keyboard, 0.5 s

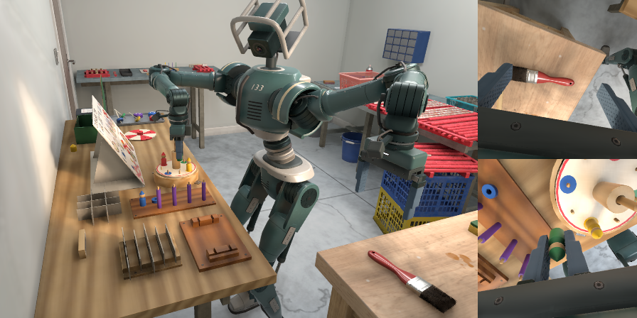R -201 503 1166, -1 100 -1, -1 1 100, 20. L 309 357 625, 0 100 0, -50 0 87, 110. Base. Camera 642, 1 40 91, 100 -3 0

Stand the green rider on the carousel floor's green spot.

R> a1 f15 w107 q17 x20
